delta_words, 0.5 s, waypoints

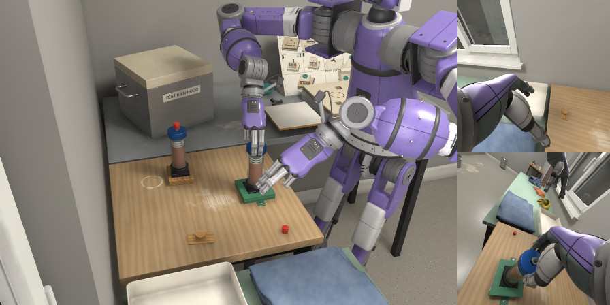R 83 650 1072, 0 100 1, -3 1 -100, 52, tips 15 13 124, 24 79 125, 7 80 126, -10 42 56. L 111 563 796, -36 87 34, 69 0 73, 96, tips 15 9 124, 23 -103 125, 6 -103 125, -10 -40 66. Base. Camera 818, 0 53 85, 100 0 0

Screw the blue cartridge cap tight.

R left 1 cw 56 close 15t502515498i499492499m499492498r500500501 L right 0 close 1t500500501i500500500m500500500r500500500
